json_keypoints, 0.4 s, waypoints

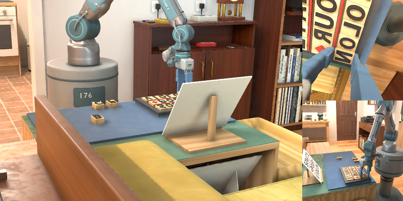R 385 359 48, 0 0 -100, -99 -13 0, 49. Base. Camera 2029 -358 515, -91 32 -28, 33 94 2
{"arm": {"points": [384.8, 358.8, 167.6, 419.4, 363.3, 47.8, 351.1, 354.5, 47.5]}, "base": [0.0, 0.0, 0.000]}

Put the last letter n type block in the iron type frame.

{"arm": {"points": [384.2, 359.2, 167.2, 425.9, 364.5, 47.3, 342.8, 353.9, 47.2]}, "base": [0.0, 0.1, 0.000]}
